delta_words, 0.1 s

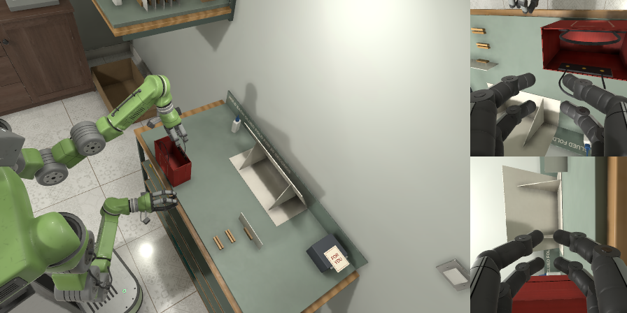R -82 1223 609, 97 2 26, -2 100 0, 10, tips 19 -13 147, 18 13 147, -18 14 147, -18 -13 147. L -80 1016 781, 32 93 -18, -49 33 81, 30, tips 19 23 146, 18 -23 147, -18 -23 147, -18 23 147. Base. Camera 2108, 12 81 57, 99 -15 0

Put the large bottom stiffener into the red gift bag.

R away 1 close 1t500500500i500500500m500500500r500500500 L down 1 away 1 tipaway 0 open 1t500500500i500500500m500500500r500500500 B500453502
